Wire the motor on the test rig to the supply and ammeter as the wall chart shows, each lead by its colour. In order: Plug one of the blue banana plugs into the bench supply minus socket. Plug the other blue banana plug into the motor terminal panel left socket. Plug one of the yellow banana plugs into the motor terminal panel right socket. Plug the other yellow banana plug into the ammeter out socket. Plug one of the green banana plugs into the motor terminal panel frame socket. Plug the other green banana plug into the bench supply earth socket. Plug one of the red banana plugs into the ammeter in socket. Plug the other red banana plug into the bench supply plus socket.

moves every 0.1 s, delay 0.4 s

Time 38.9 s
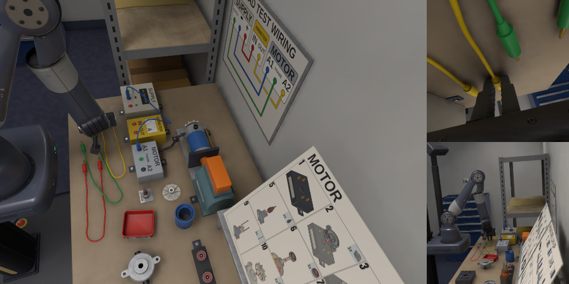C554 R421689398475576560408500461011e429560360

R499498500500500499500
R500492501500501497500
R501479501502501495500
R503466500505500492500
R507454499507501488500
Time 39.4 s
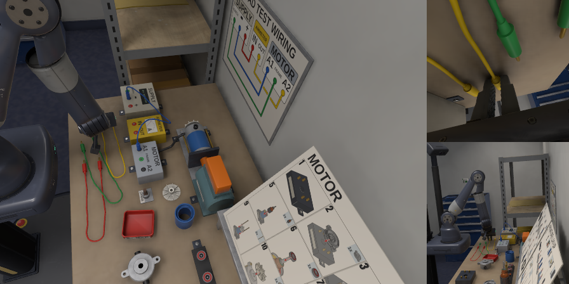C554 R421688398475576560408501461011e428559360

R511447500508502485500
R517443500509502481500
R522443498508502478500
R530443494505503473500
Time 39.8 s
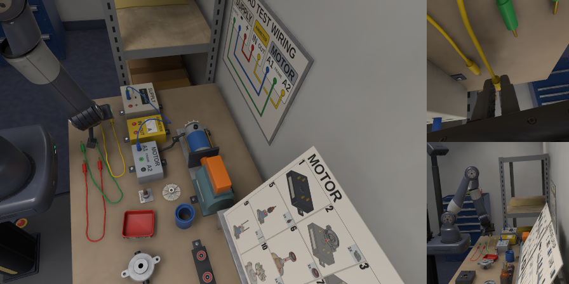C554 R423675399486575564408514463011e414548352

R538446491501504470500
R545453486496505468500
R548464480491506469500
R547475475485507470500
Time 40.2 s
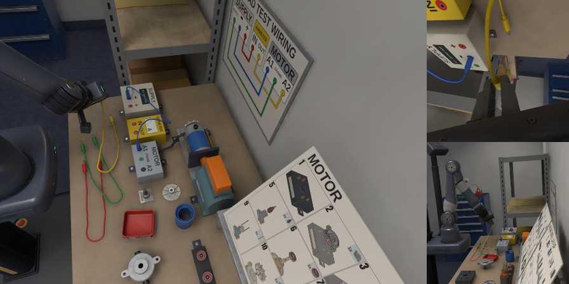C554 R432650398513569572418548469011e384538336

R540486473482507475500
R528495478484505482500
R517501484488503489500
R512503487489503492500
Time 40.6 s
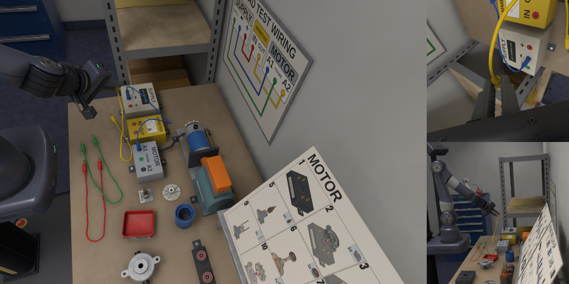C554 R452633389549563560445576465011e367538328

R511502488490503493500
R509502488491502494500
R508504487490502494500
R508506486489502494500
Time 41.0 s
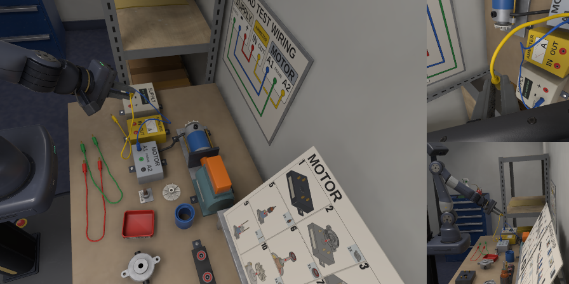C554 R461632381565563543458577452011e367538328

R508506487489502495500
R508505486489502495500
R509507482486502494500
R510514474478503493500
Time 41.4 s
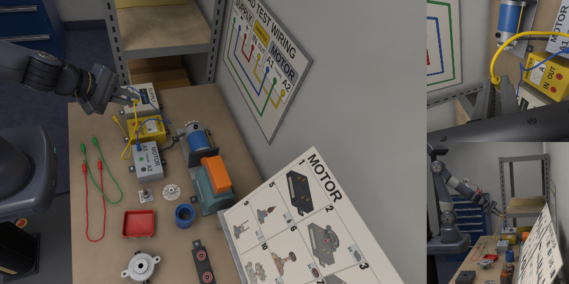C554 R464634375572562532463572442011e369538328

R509523465471504494500
R506533460467503497500
R503539460467502501500
R499543466470501505500
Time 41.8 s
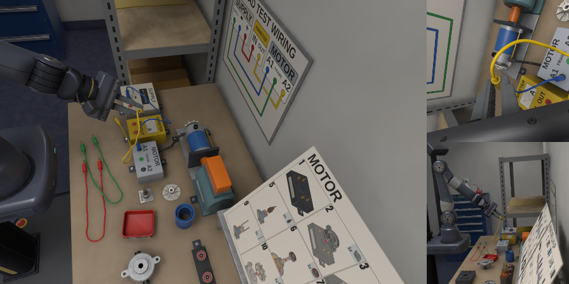C554 R468638367578561514467559427011e375537331

R497540477477500507500
R497534485484500507500
R499524493491500505500
R499515497496500503500
